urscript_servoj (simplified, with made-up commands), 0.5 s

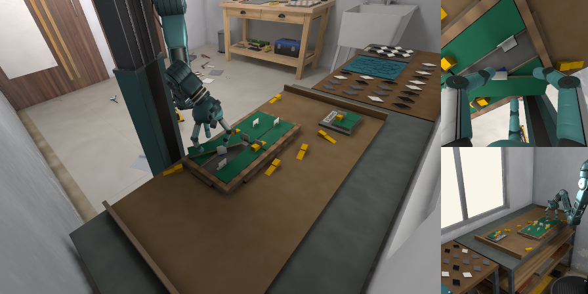R joints 65 13 126 40 -111 137, 291 -287 92, 4 -5 -100, -100 -3 -4, 76, tips 0 -47 153, 40 23 153, -40 23 153. Torso joints 635. Base. Camera 521 -842 563, -26 72 -64, 96 28 -7
servoj([1.1305, 0.2236, 2.2040, 0.7029, -1.9427, 2.3909])
rq_move(124)
set_thumb([0.000, -0.047, 0.153])
set_index([0.040, 0.023, 0.153])
set_middle([-0.040, 0.023, 0.153])
set_torso([0.635])
set_base([0.000, 0.000, 0.0000])

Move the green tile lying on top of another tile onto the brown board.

servoj([1.0682, 0.2108, 2.2113, 0.6697, -1.9588, 2.4371])
rq_move(90)
set_thumb([0.000, -0.056, 0.153])
set_index([0.048, 0.028, 0.153])
set_middle([-0.049, 0.027, 0.153])
set_base([0.000, 0.000, -0.0001])
